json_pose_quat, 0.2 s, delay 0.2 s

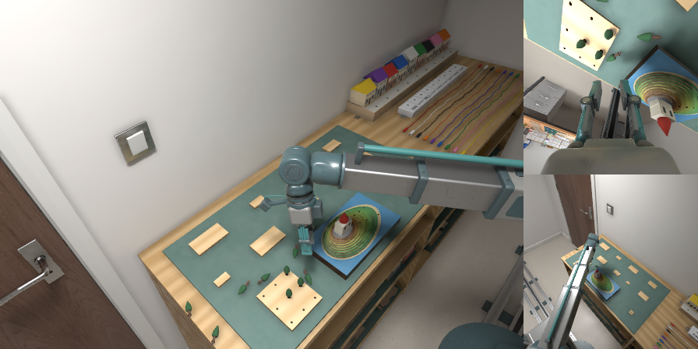R 575 435 972, -26 8 -96, 51 -83 -21, 30. Base. Camera 247 843 1696, 56 -47 -68, -69 -72 -7
{"arm": {"position": [0.575, 0.435, 0.972], "rotation": [0.078, -0.951, -0.277, 0.114], "gripper": 0.030}, "base": [0.000, 0.000, 0.000]}

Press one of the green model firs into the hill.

{"arm": {"position": [0.607, 0.482, 0.914], "rotation": [-0.002, -0.925, -0.381, 0.001]}}
